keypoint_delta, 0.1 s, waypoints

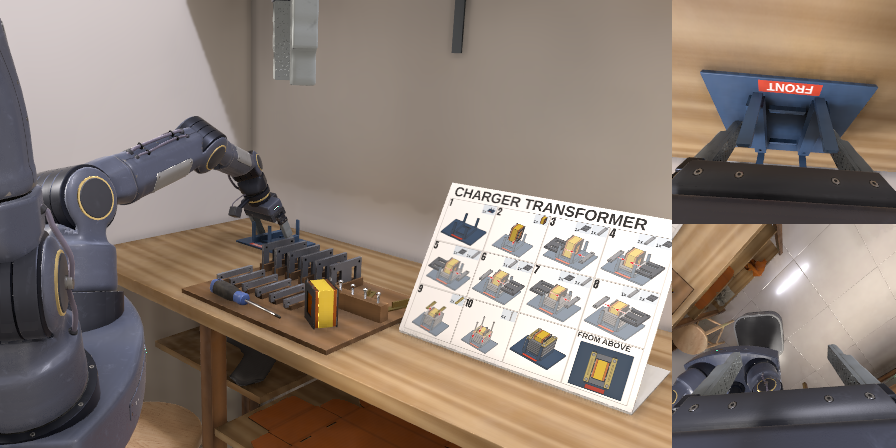R -39 12 615, 0 100 0, 20 0 -98, 110. L -148 468 1699, 31 89 34, -74 0 68, 104. Base. Camera 493, 1 25 97, 100 -3 0

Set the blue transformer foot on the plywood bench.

R500500500500500499500500499 L500499501529501472471499527 B500500499
